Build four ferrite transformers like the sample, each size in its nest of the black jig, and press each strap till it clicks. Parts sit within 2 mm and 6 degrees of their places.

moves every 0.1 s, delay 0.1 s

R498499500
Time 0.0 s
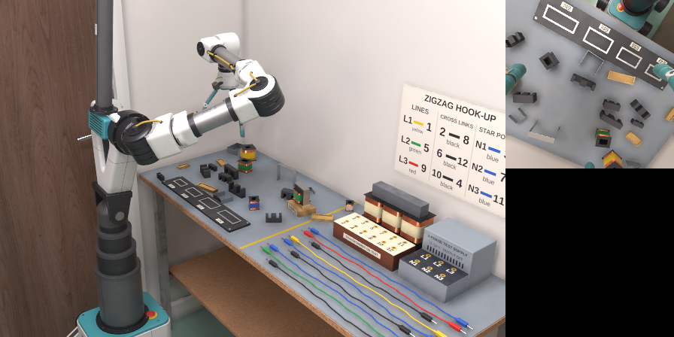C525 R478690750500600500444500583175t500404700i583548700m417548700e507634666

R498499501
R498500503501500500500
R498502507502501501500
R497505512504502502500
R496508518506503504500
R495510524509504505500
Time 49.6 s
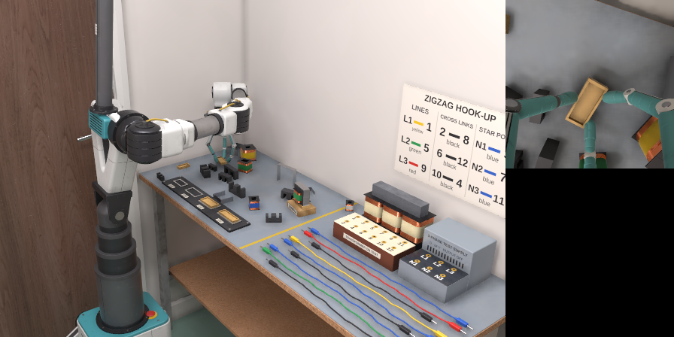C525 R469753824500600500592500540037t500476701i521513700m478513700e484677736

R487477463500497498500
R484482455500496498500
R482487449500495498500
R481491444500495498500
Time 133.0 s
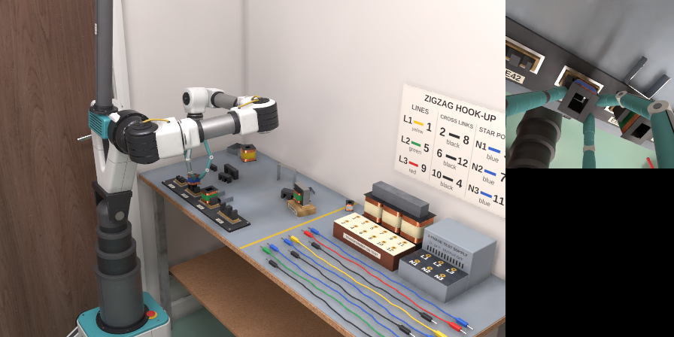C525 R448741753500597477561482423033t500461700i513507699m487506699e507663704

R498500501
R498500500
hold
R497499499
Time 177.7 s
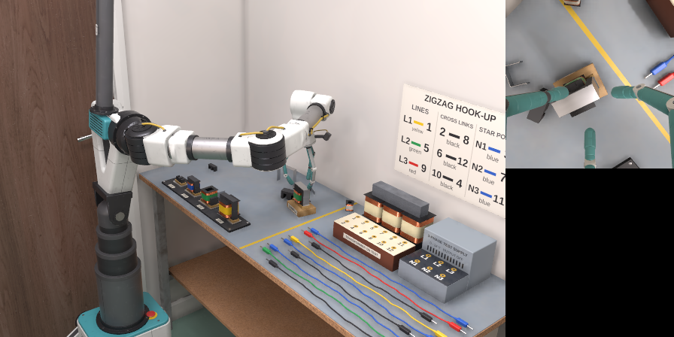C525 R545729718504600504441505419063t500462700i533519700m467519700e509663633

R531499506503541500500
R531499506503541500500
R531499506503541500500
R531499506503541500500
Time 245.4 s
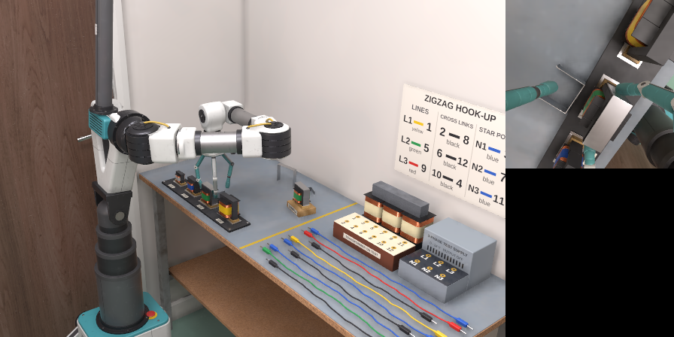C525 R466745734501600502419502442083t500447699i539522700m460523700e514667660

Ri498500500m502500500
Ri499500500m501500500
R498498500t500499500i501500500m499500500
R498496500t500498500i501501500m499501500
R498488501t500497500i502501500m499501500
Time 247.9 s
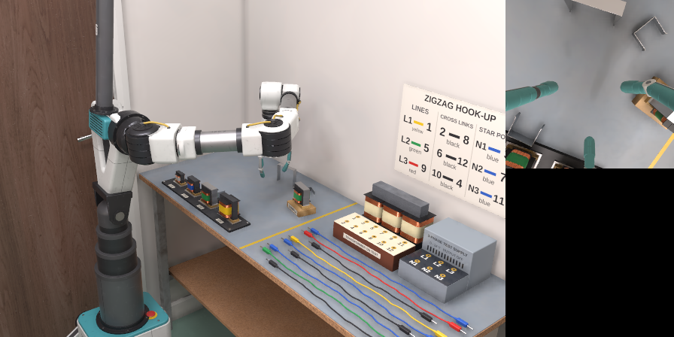C525 R520731750500600501562501422091t500448699i545525700m455526700e514664661

R542505513500462499500e501504517
R540508512500463499500e500504516
R539510511500464499500e500506518
R535513511500466499500
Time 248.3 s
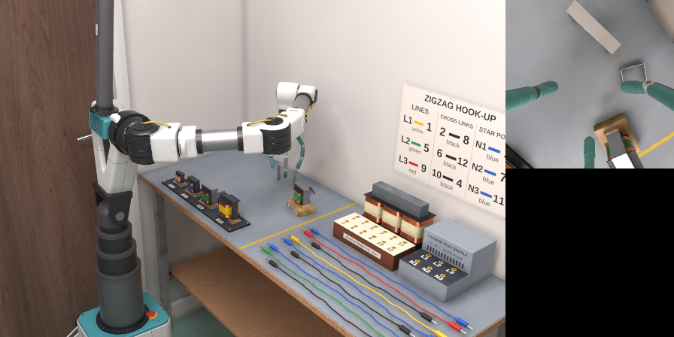C525 R532733754500600501587500450091t500448699i545525700m455526700e515665665

R532516510500467499500
R527520509500469499500
R522523507500470499500
R516525505500472499500
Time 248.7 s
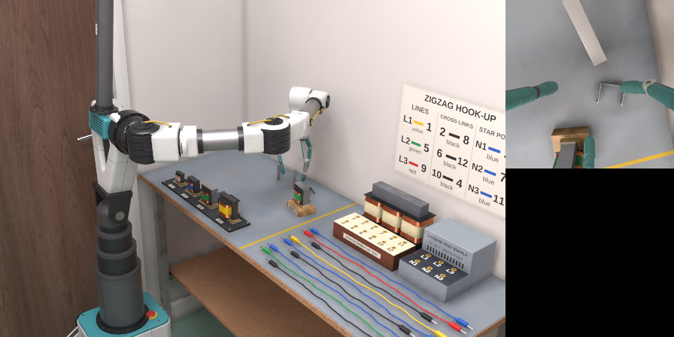C525 R543739757500600500599500485091t500448699i545525700m455526700e514667671

R512526504500475499500
R507524502500479499500
R502520502500484499500
R500513501
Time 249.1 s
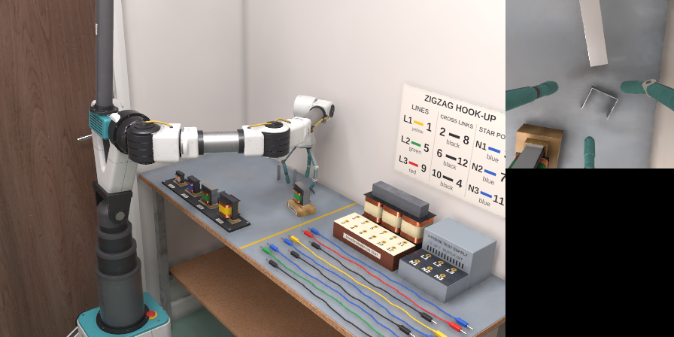C525 R547748758500600500599500512091t500448699i545525700m455526700e514672674

hold
R499501500
hold
hold
hold
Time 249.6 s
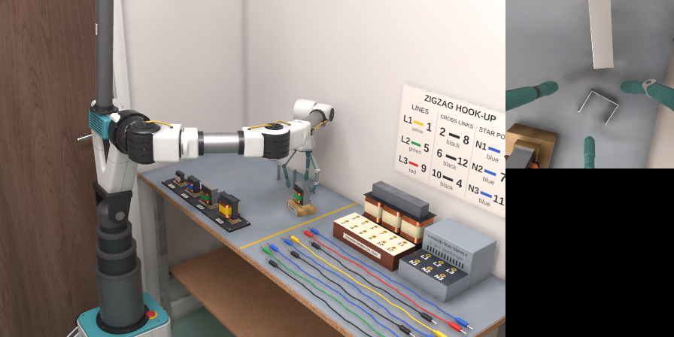C525 R548751758501600500598499518091t500448699i545525700m455526700e514673675

hold
R498497500
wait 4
R498505500500499501500t500506500i495498500m505498500
R497512500t500511500i490495500m510495500
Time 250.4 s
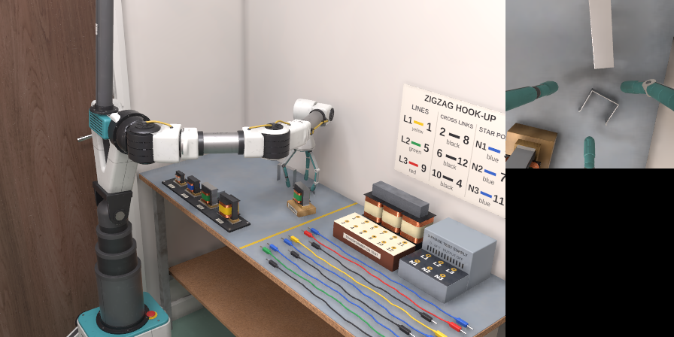C525 R547751758501600500598499518091t500448700i545525700m455526700e514673674

R497517500t500512500i490494500m510494500
R497517500t500512500i490494500m510494500
R498511499t500512500i489494500m511494500
R498505499t500512500i489494500m511494500
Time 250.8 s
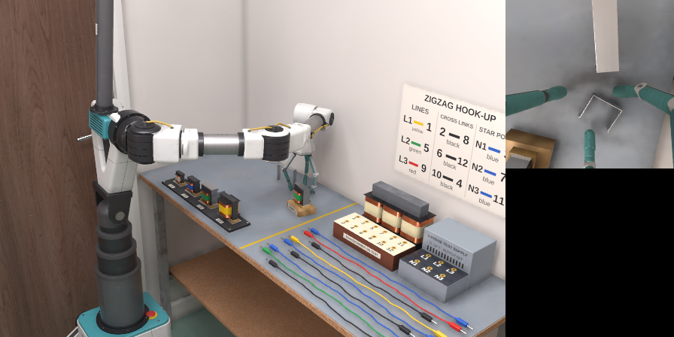C525 R547755758499600500598500519064t500462700i534519700m466519700e514676675

Rt500512500i489494500m511494500
Rt500512500i489493500m511493500
Rt500503499i496498499m504497499
Rt500506498i492495497m508495497
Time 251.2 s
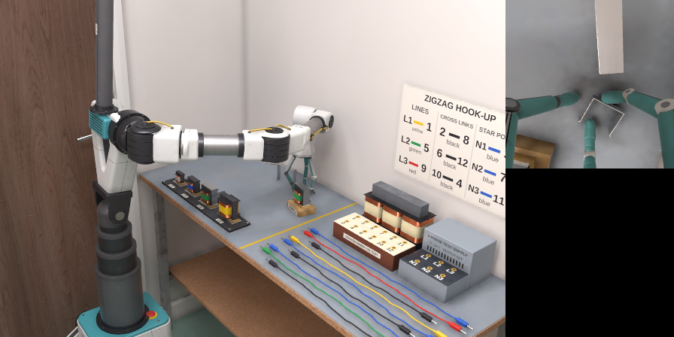C525 R547757758500600500598500519027t500480700i518510700m482510700e514676674

Rt500500501i499500500m501500500
Rt500504500i495497499m505497499
Rt500504499i495497499m505497499
Rt500501500i500500501m500500501
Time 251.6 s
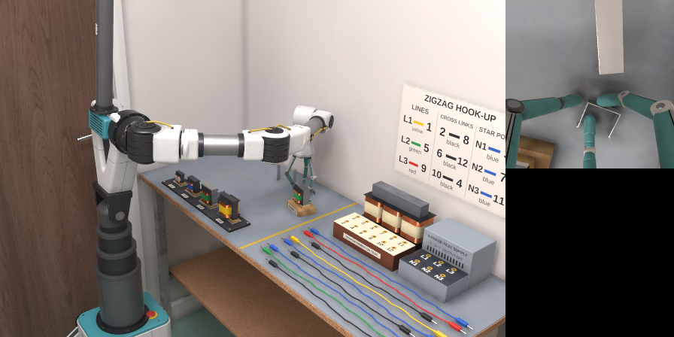C525 R547757758500600500598500519018t500483699i513508698m487507698e514676674

R499498500500498500500t500503499i497498499m503498499
R499498499500497500500t500498501i502501501m498501501
R499499499500496500500t500499501i502501501m498501501
R498499498500496499500
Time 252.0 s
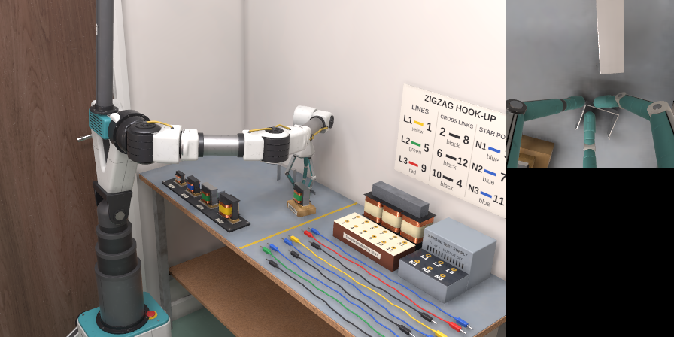C525 R547757758499600500598501520014t500485698i511506698m489506698e514676674

R498499498500496499500
hold
R499498498500497500500
R499498498500496500500
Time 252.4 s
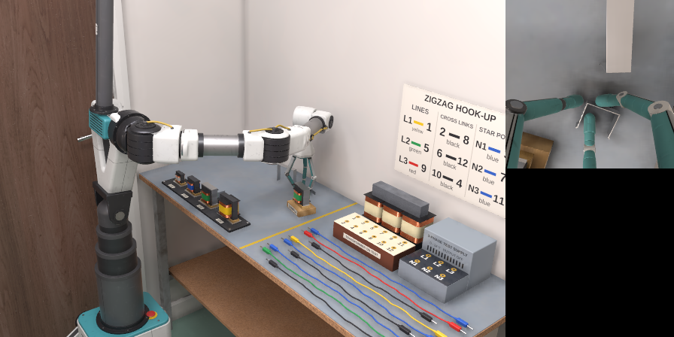C525 R547757757500600500597500525019t500484700i513508699m486508699e514676673

R499498498500496500500
R498499498500496500500
R498499498499497500500
R499499498499497500500
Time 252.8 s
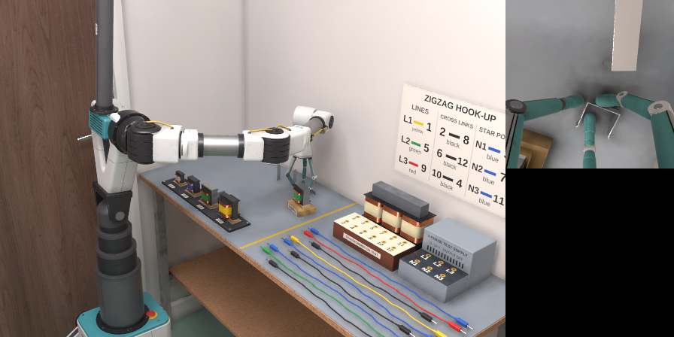C525 R547757756500600500596500529019t500484700i514508699m486508699e514676673

R499498499500497500500
R499498499500497499500
hold
hold
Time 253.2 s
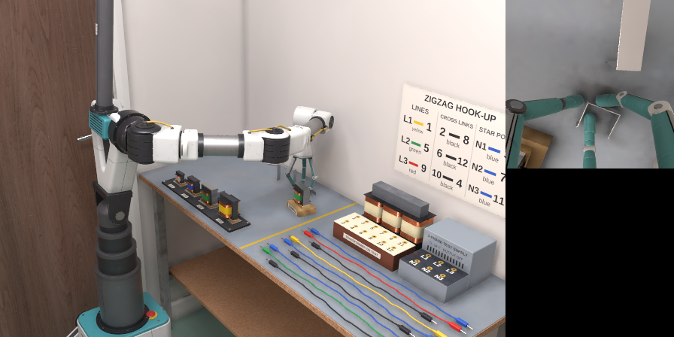C525 R547757756500600500595500532019t500484700i514508699m486508699e514676673

hold
Rt500504500i498499501m502499501
hold
Rt500504499m502499500
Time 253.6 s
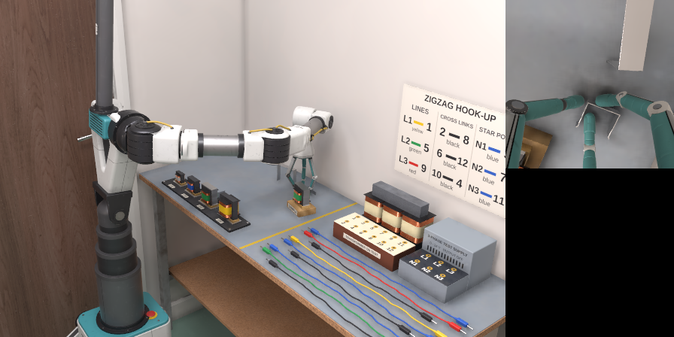C525 R547757756501600500595500533016t500486700i513507700m487507700e514676673

Rt500504499i497498500m503498500
Rt500504499i497498499m503498499
Rt500503499i496498499m503498499
Rt500503499
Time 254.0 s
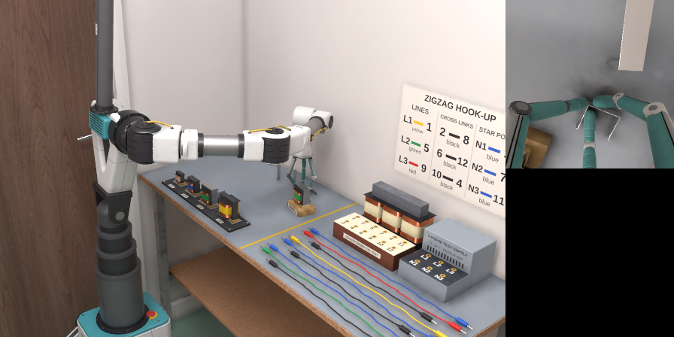C525 R547757756501600500595500533008t500491698i510505700m491505700e514676672

Rt500503500m502499500
hold
Rt500503500
Rt500504499
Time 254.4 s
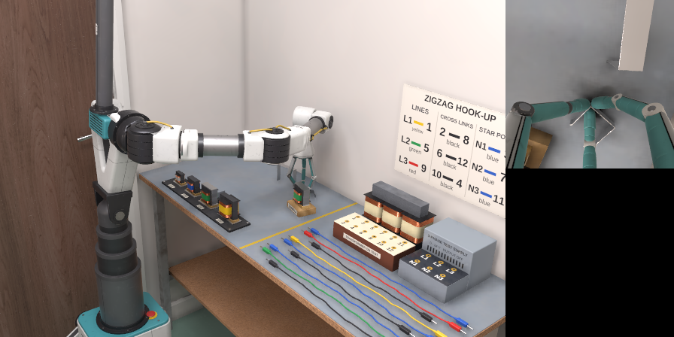C525 R547757756501600500595500533004t500494698i508505700m492505700e514676672

Rt500505498m502499499
hold
Ri499499500m502498499
Ri499498500m502497499
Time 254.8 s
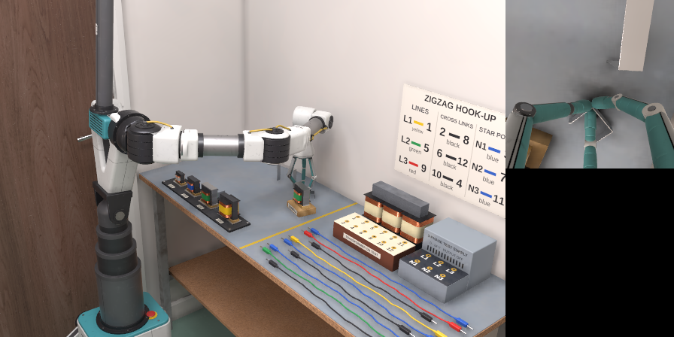C525 R547757756501600500595500533002t500496697i508505700m492505700e514676672

Rm502496499
Ri498497499
hold
R498495500500499500500i499500500m501500500
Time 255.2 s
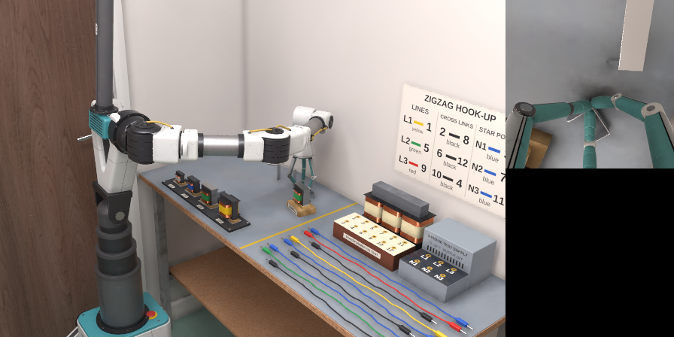C525 R547757756501600500595500533002t500496697i508504700m492505700e514676672

R498488500500498500500m501499500
R492479499500494500500
R483472498500489500500m502497499
R469475497500484500500
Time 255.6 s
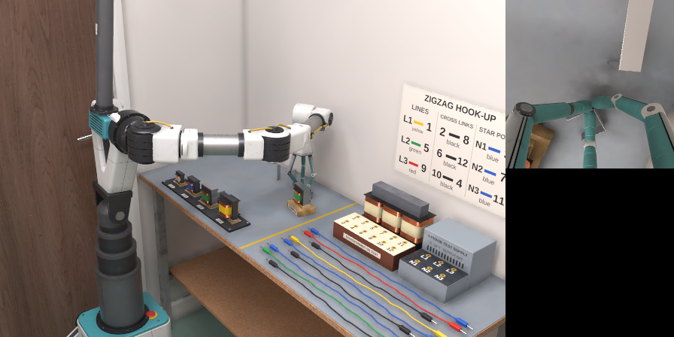C525 R546753756500600500593500536002t500497697i508505700m492505700e514675672

R456484496500481500500
R451498495499479500500
R457512495499480500500
R468521497499484501500
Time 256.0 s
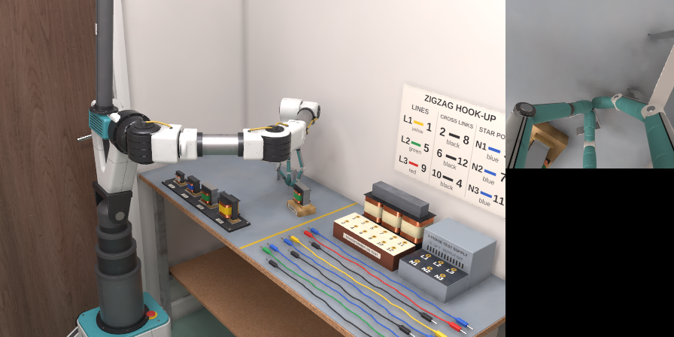C525 R533749754501600500583499555002t500497697i508505700m492505700e515672667

R482524499500490501500
R492519500500495501500
R497511500
R499504500500499500500
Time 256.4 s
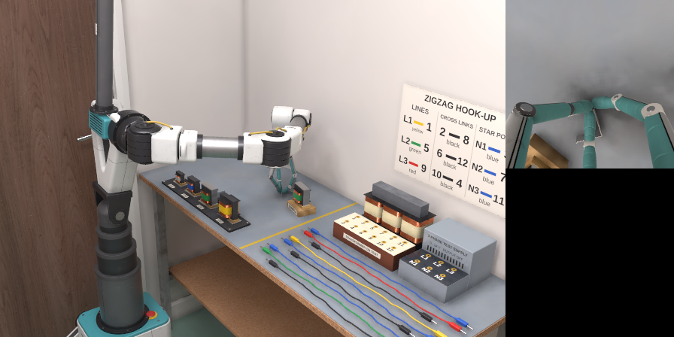C525 R527756754500600500576500565002t500497697i508505700m492505700e515676666

hold
hold
hold
R498498500m501500500
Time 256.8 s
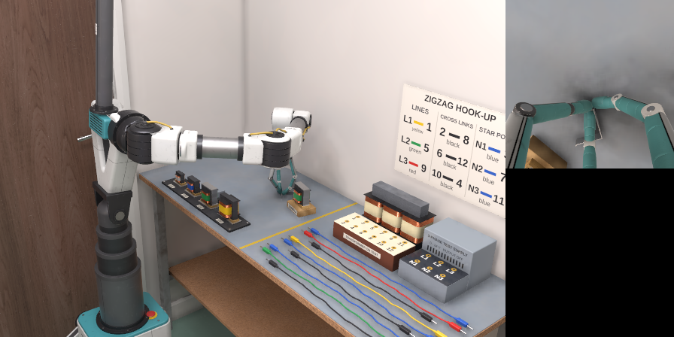C525 R527757754500600500576500565002t500497697i508505700m492505700e514676666

R498497500t500501500m501500500
Rt500499500i501500500m499500500
R499496500t500498500i501501500m499500500
R499492500t500498500i502501500m498501500
R499487500t500497500i503502500m498501500
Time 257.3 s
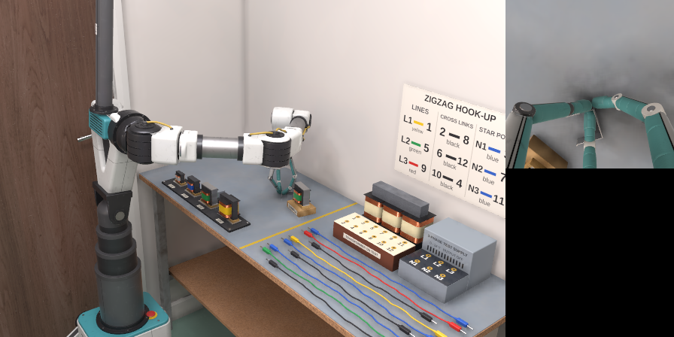C525 R527756754500600500576500565004t500495697i509505700m491505700e515676666

R499480501t500493501i505503500m495503500e501489500
R498475501500499500500t500487501i509505499m492505499
R498471502t500483501i512507499m488507499
R499469503500498500500t500481501i514508500m486508500
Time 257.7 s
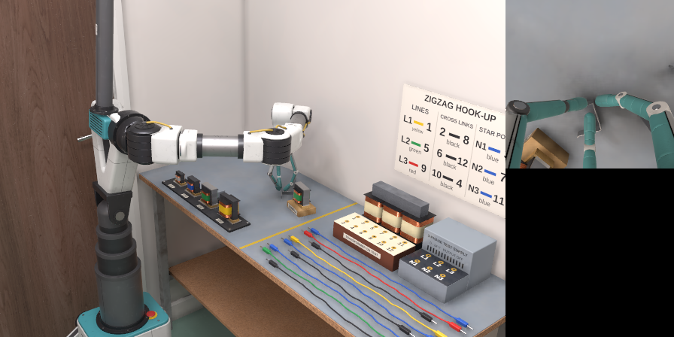C525 R527751754500600500576500565019t500487698i515509700m485508700e515673666

R499467505500498500500t500482501i514508500m486508500
R500466509500497500500t500483501i514508500m486508500
R500466515500497500500t500483500i514508500m485508500
R501468522500497500500t500483500i515508500m485509500
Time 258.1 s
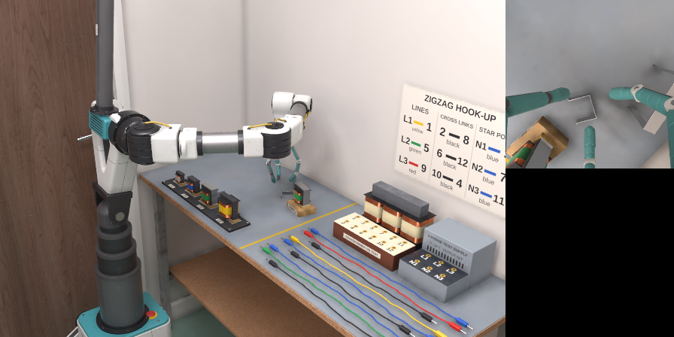C525 R527741755500600500574500567063t500462700i533519700m467519700e515669667

R501476531500497500500t500484500i515509500m485509500
R502486537500497500500t500489500i511506500
R502495537500497499500
R502501533
